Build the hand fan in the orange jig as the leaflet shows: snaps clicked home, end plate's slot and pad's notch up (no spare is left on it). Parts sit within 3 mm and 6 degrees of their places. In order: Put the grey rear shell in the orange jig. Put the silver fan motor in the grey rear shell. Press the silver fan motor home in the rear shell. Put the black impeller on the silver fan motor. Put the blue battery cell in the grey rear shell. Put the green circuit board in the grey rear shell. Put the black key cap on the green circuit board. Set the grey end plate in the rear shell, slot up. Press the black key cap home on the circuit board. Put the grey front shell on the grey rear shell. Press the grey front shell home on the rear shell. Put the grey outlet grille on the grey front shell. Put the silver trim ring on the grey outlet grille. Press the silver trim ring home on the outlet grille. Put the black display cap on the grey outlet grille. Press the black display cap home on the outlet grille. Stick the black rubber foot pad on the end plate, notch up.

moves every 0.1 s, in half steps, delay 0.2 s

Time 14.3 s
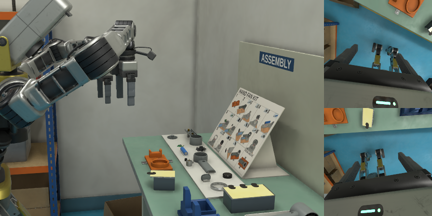C514 R473570570500600499537499407110e463528499 L445587653500600500537500407110e389543697

hold
B504500501
B513500502
B526500505
B538500507
B549500510
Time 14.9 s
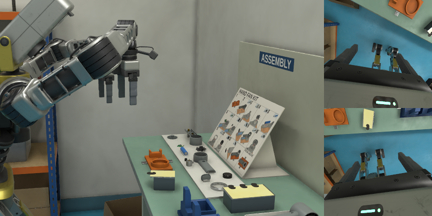C514 R476570571500600500537499407110e465528500 L447587654500600500538500407110e390543698

B557501511
B562501512
B564501512
B564501512
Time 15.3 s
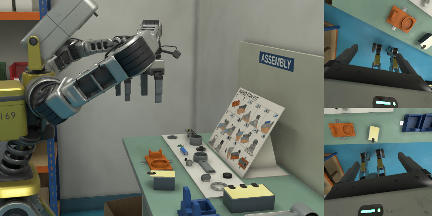C514 R497570583500600500540500408110e485528510 L465587665500600500540500408110e405543705

B561501512
B555500511
B546500509
B535500507
